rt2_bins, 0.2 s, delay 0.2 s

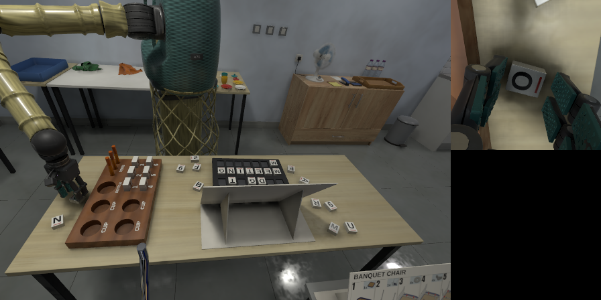R 486 -585 48, 0 -1 -100, -58 -82 1, 52. Base. Camera 1206 -333 705, -71 38 -59, 41 91 9

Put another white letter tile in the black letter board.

0 128 128 121 128 128 128 136 128 128 128
